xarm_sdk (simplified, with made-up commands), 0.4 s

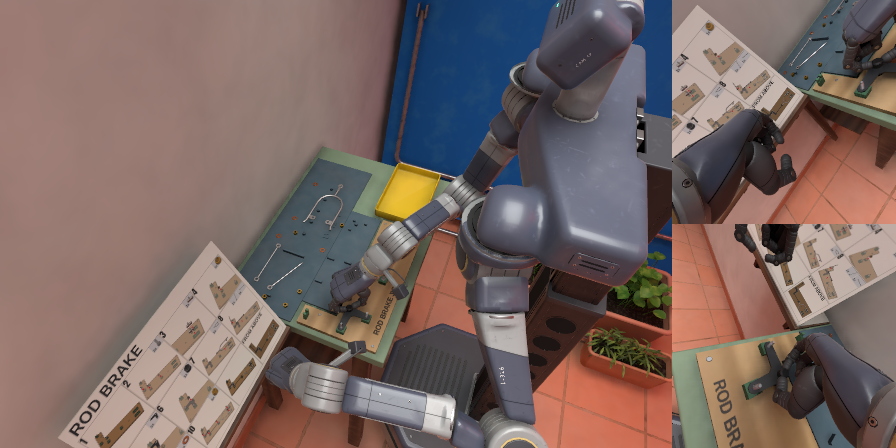R 337 178 20, 0 0 -100, 77 64 0, 3, tips 18 33 107, 18 58 109, 7 45 63, -10 43 56, -22 42 51. L 362 399 65, 0 0 -100, -91 42 0, 8, tips 18 -30 106, 18 -64 108, 6 -43 74, -10 -40 66, -22 -39 60. Base. Camera 138 705 1005, 26 -59 -76, -92 -39 0
right.set_servo_cartesian([336.8, 177.7, 20.5, -180.0, -0.3, 129.5])
right.set_gripper_position(30)
right.move_thumb(18.0, 32.9, 106.7)
right.move_index(18.4, 57.5, 108.6)
right.move_middle(6.5, 45.0, 63.0)
right.move_ring(-9.8, 43.3, 56.3)
right.move_little(-21.9, 41.9, 51.1)
left.set_servo_cartesian([361.8, 398.5, 64.9, -180.0, -0.1, -115.1])
left.set_gripper_position(73)
left.move_thumb(17.7, -30.2, 106.1)
left.move_index(17.8, -63.9, 107.6)
left.move_middle(6.1, -42.9, 73.6)
left.move_ring(-10.0, -40.3, 65.8)
left.move_little(-21.5, -39.0, 59.8)
base.move(0.0, 0.0, 0.0)

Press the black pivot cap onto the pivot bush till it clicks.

right.set_servo_cartesian([336.8, 177.6, 20.7, -179.8, -0.2, 129.5])
right.set_gripper_position(66)
right.move_thumb(17.9, 29.1, 107.0)
right.move_index(18.2, 60.2, 108.7)
right.move_ring(-9.9, 43.5, 56.0)
right.move_little(-21.6, 41.9, 51.1)
left.set_servo_cartesian([361.9, 398.7, 65.0, -180.0, -0.1, -115.1])
left.set_gripper_position(76)
left.move_thumb(18.3, -29.8, 106.2)
left.move_index(18.4, -63.2, 107.7)
left.move_middle(5.8, -43.2, 73.5)
left.move_ring(-10.1, -40.4, 65.0)
left.move_little(-21.1, -39.1, 59.3)
base.move(-0.1, 0.2, 0.0)
